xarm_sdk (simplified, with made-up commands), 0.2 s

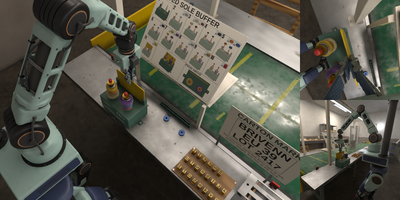R 469 63 189, 1 0 -100, 100 1 1, 3. Base. Camera 36 -508 1060, 40 41 -82, 72 -70 0
arm.set_servo_cartesian([469.0, 62.8, 189.5, 179.6, -0.2, 90.8])
arm.set_gripper_position(18)
base.move(0.0, 0.0, 0.0)

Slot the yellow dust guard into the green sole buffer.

arm.set_servo_cartesian([469.1, 63.2, 189.6, 179.6, -0.2, 90.8])
arm.set_gripper_position(104)
base.move(-0.1, 0.1, 0.0)
